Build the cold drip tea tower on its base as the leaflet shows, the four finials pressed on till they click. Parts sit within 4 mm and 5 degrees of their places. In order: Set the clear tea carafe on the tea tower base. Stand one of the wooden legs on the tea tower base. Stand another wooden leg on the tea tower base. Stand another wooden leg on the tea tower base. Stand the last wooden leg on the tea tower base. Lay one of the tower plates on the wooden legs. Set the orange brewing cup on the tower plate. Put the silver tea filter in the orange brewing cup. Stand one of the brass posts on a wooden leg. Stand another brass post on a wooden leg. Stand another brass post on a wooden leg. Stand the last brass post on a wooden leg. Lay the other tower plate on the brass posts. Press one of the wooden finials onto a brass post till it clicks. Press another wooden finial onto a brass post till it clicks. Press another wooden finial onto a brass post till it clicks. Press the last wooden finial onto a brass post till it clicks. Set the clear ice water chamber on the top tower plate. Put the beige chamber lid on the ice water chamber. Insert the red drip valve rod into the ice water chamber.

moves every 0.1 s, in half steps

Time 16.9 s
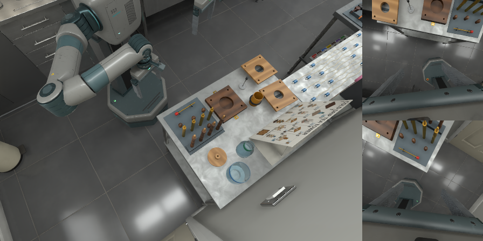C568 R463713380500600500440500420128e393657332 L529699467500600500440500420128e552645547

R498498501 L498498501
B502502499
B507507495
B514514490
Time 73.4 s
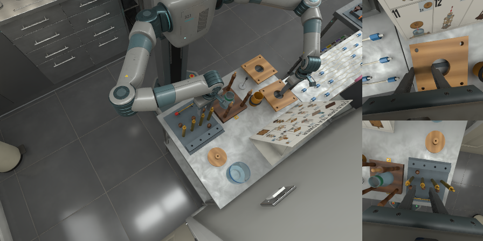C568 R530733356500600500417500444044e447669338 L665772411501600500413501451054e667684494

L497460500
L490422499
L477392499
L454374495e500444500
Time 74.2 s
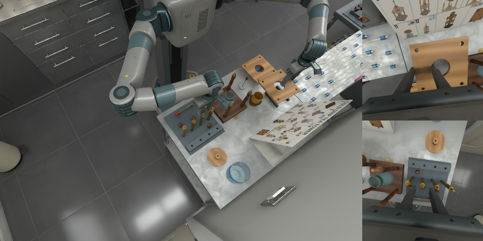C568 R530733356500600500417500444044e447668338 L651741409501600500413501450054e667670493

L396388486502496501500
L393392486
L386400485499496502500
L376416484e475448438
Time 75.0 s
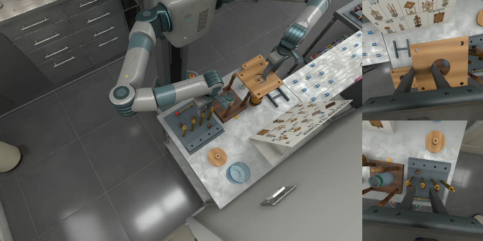C568 R530733356500600500417500444044e447669338 L611717402502600500415501447054e659654474

L351486482500494503500
L357496481
L368506483499496502500e444486409
L399520488
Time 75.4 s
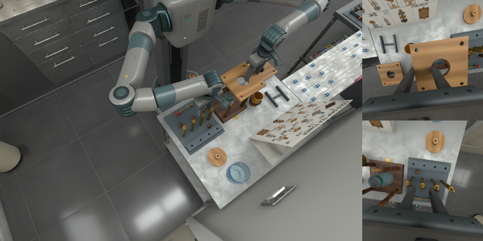C568 R530733356500600500417500444044e447669338 L589717399501600500417501444054e651650458

L432530493
L464530498
L486526501
L496516502
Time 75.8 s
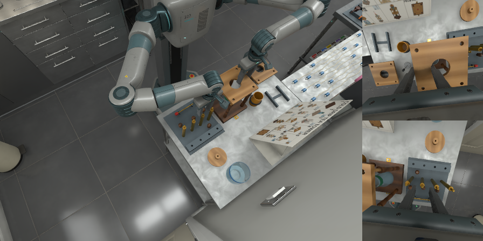C568 R530733356500600500417500444044e447669338 L582722398501600500417501444054e647651452

L500510503
hold
L500500503
hold
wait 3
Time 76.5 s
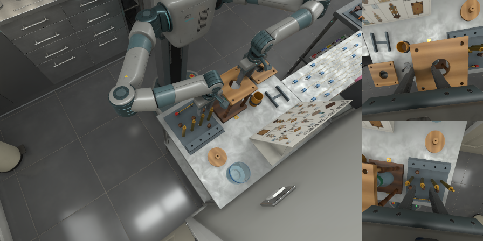C568 R530733356500600500417500444044e447669338 L582723398501600500417501444054e647652452

L500498503
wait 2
L500500503
L502502504
L503506503
L503510503502500501500
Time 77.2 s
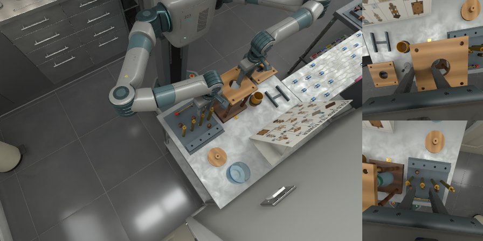C568 R530733356500600500417500444044e447669338 L583724398501600500417501444054e648653452

L502512501
L502512501
L502512501
L500512503
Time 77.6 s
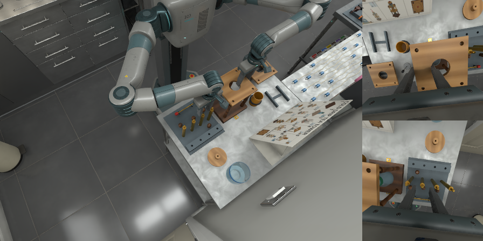C568 R530733356500600500417500444044e447669338 L583726398501600501417501444054e648655452

L500512503
L499512504
L499510502
L499510502
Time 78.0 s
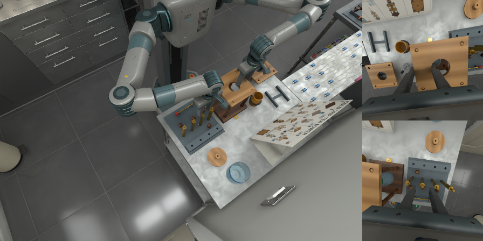C568 R530733356500600500417500444044e447669338 L583729398501600501417501444054e648656451

L499510502
L500512503
L500512503
L500512503
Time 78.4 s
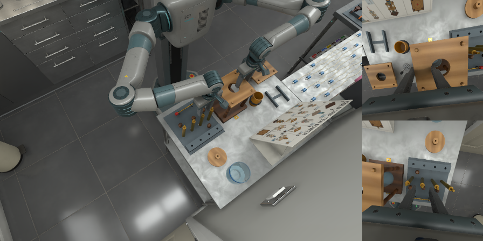C568 R530733356500600500417500444044e447669338 L583731398501600501417501444054e648658451

L500512503
L499510504
L499508504
hold
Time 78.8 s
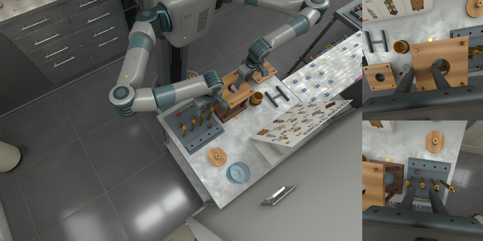C568 R530733356500600500417500444044e447669338 L583733398500600501417501444054e649659451

hold
hold
hold
L500502503501500498519
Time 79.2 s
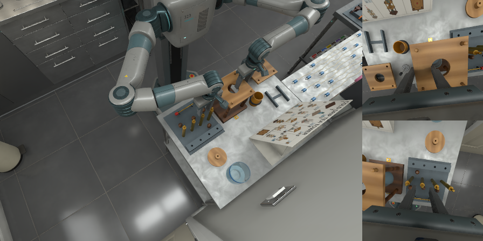C568 R530733356500600500417500444044e447669338 L583733398500600500417501444054e649659451

hold
hold
L499498502
hold
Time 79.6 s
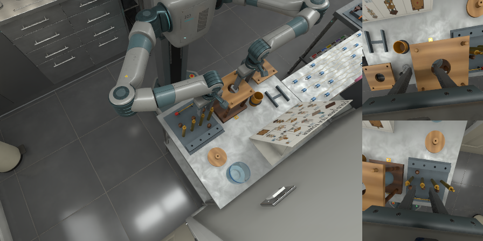C568 R530733356500600500417500444044e447669338 L583734398501600501417501444073e648659451

hold
L500482503
L503464503499498502500e499476507
L516440500499494502500
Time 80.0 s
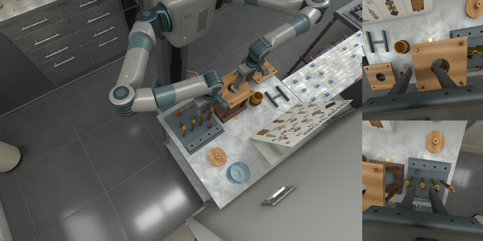C568 R530733356500600500417500444044e447669338 L583731398501600501417501444073e648658451

L530428499500488500517
L542436497500476500500
L549456495500464500500
L555474495500454500500
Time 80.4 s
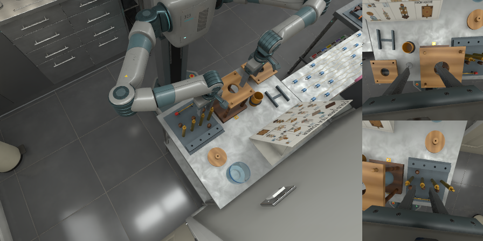C568 R530733356500600500417500444044e447668338 L590721397500600501426501433090e650652456

L561486495500450500500
L562492496500450500500
L562494496498450499500
L559498496498452499500e516498530
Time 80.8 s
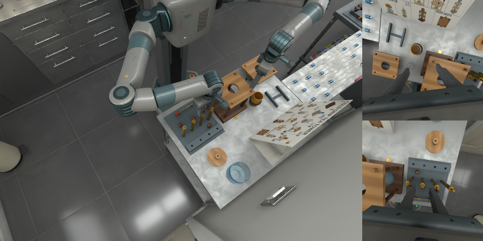C568 R530733356500600500417500444044e447669338 L600720396500600501448501415090e653652461

L558502495498454499500e515498529
L555520495500462500500
L555542495500468500500
L549578495500470500500
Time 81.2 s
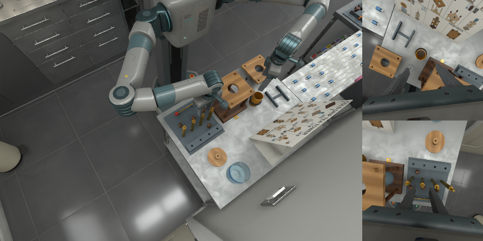C568 R530733356500600500417500444044e447669338 L609724395500600501467501406090e655653465

L545606497498470499500
L535616499498476499500
L524610500498482499500
L514584502e505546497
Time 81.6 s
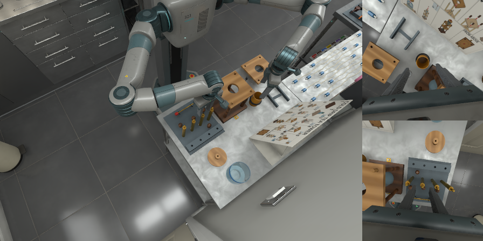C568 R530733356500600500417500444044e447669338 L614742394500600501480501402090e658663466

L507558501e503530497
L503534503
L499518502
L499508502
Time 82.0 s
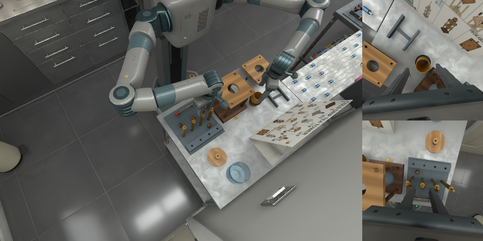C568 R530733356500600500417500444044e447669338 L615748394500600500481500402090e658666466

hold
hold
hold
L499516502499500502500
L500536500
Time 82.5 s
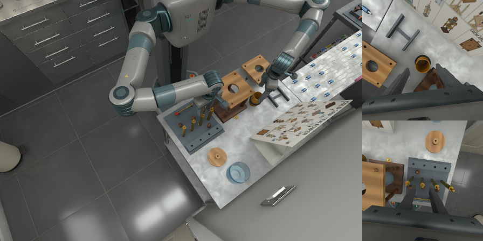C568 R530733356500600500417500444044e447669338 L615750394500600500481500402090e658667466

L502564501
L503580500
L500576503
L499558502
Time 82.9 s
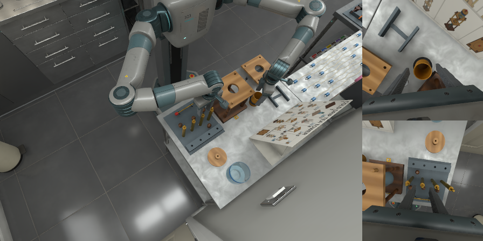C568 R530733356500600500417500444044e447669338 L615762394500600500481500402090e658674465

L499532502
L499514502
hold
hold
